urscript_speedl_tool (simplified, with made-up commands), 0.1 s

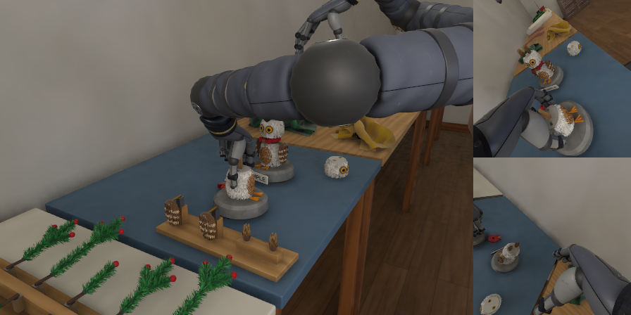R 218 90 1030, 0 100 0, -91 0 42, 96, tips 15 -12 123, 21 106 124, 4 106 125, -13 107 122, -28 104 102. L 3 329 771, 1 100 1, -34 1 -94, 64, tips 15 -7 125, 24 -86 126, 6 -86 126, -10 -40 65, -22 -40 58. Base. Camera 410, -1 35 94, 100 1 0

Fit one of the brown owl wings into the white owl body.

right: speedl(in_tool([0.000, 0.000, 0.000, 0.00, 0.00, 0.00]), a=5)
right: rq_move(0)
right: set_thumb([0.000, 0.000, 0.000])
right: set_index([0.000, 0.000, 0.000])
right: set_middle([0.000, 0.000, 0.000])
right: set_ring([0.000, 0.000, 0.000])
right: set_little([0.000, 0.000, 0.000])
left: speedl(in_tool([0.001, -0.002, -0.146, 0.00, 0.00, 0.00]), a=5)
left: rq_move(84)
left: set_thumb([0.000, 0.000, 0.000])
left: set_index([0.000, 0.000, 0.000])
left: set_middle([0.000, 0.000, 0.000])
left: set_ring([0.000, 0.000, 0.000])
left: set_little([0.000, 0.000, 0.000])
set_base([0.000, 0.000, 0.00])
